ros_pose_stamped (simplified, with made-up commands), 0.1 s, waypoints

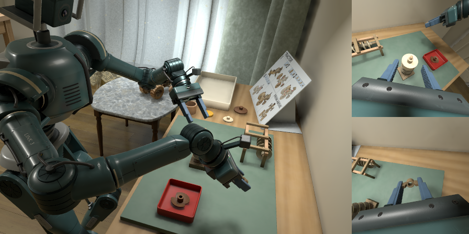R 665 -225 1019, 66 24 -71, 30 -95 -5, 37. L 528 35 1043, 53 -61 -59, -75 -66 1, 60. Base. Camera 520 -787 1527, -7 85 -51, 99 13 7
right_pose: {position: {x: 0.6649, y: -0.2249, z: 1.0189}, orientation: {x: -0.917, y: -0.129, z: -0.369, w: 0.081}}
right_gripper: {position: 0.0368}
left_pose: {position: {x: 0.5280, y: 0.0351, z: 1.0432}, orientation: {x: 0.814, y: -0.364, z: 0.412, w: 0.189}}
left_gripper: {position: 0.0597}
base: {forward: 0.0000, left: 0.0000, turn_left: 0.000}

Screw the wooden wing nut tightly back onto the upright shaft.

right_pose: {position: {x: 0.6298, y: -0.1508, z: 1.0333}, orientation: {x: -0.946, y: -0.198, z: -0.252, w: 0.053}}
right_gripper: {position: 0.0278}
left_pose: {position: {x: 0.4706, y: 0.1040, z: 1.0660}, orientation: {x: 0.828, y: -0.329, z: 0.421, w: 0.171}}
base: {forward: -0.0003, left: -0.0001, turn_left: 0.000}
